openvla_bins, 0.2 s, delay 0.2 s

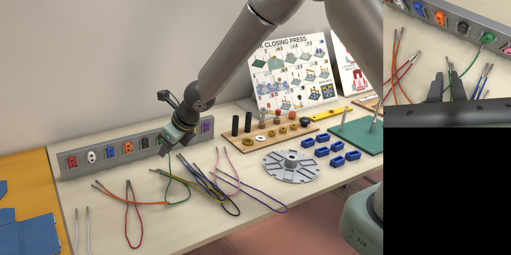R -76 65 928, -43 63 65, 52 -42 74, 13. Camera 606, 0 -87 -49

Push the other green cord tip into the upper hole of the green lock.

124 130 131 121 123 133 31
